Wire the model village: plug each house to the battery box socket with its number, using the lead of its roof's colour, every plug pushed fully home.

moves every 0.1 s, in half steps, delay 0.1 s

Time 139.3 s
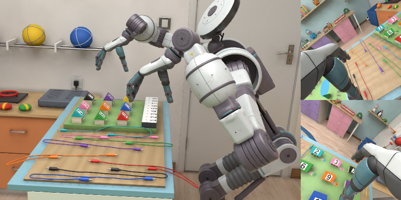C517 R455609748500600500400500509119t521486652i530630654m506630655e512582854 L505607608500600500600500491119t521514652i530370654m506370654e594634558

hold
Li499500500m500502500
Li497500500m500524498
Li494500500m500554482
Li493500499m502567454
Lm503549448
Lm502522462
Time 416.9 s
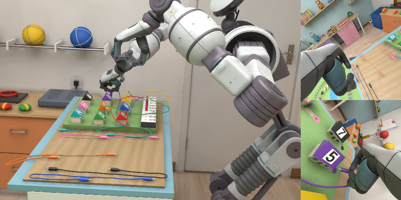C517 R448654797512584553403500523000t523546634i528565636m509555581e538560843 L485576593500600500600500490007t524461633i526421635m509446593e583581524

hold
hold
R502512502
R503522506
R503526512
R499520512
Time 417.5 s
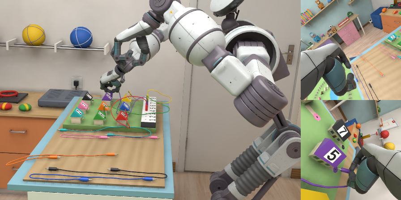C517 R449657798512584553403500523000t523546634i528565636m509555581e538562843 L485576593500600500600500490007t524461633i526421635m509446593e583582524

R497514510
R497510506
R498506502
R498508498
R498504496
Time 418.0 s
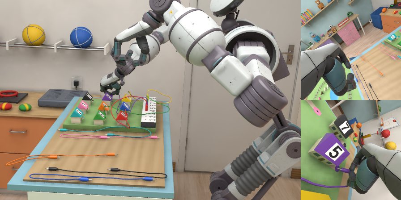C517 R449660800512584553403500523000t523546634i528565636m509555581e538564843 L485576593500600500600500490007t524461633i526421635m509446593e583581524

R500502496
R501496494
R501496494
R499494492
R499494490
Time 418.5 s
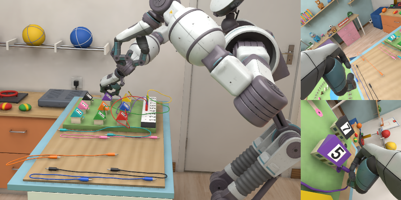C517 R448660799512584553403500523000t523546633i528565635m509555581e537564843 L485576593500600500600500490007t524461633i526421635m509446593e583581524

R499494488e489490491
R499494488e489490491
R499494488500500498500
R500492486
R500496486
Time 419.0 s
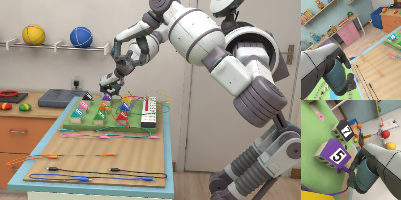C517 R448658796513584553403500523000t523546633i528565635m509555581e535562841 L485576593500600500600500490007t524461633i526421635m509446593e583582524

R500498486
R499498488
R500498486
R500500486
R500500486
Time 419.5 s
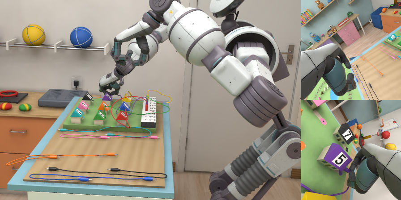C517 R448657792513584553403500523000t523546633i528565635m509555581e533562840 L485576593500600500600500490007t524461633i526421635m509446593e583582524

hold
hold
hold
hold
hold
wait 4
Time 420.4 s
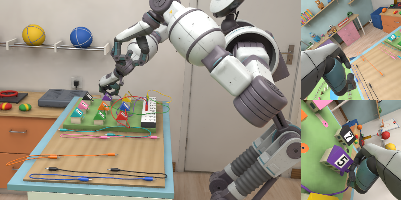C517 R448657791513584553403500523000t524546633i528565636m509555581e533562839 L485576593500600500600500490007t524461633i526421635m509446593e583582524

hold
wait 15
R500488504
R501480510
R503486529
R505502543e528496521
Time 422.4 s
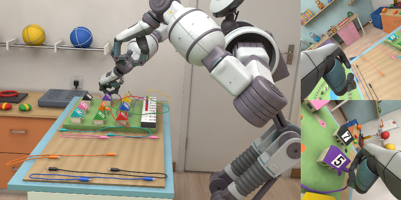C517 R448655793513584553403500523000t524546633i528565635m509555581e535561841 L485576593500600500600500490007t524461633i526421635m509446593e583582524

R505510547
R504506537
R504508521
hold
hold
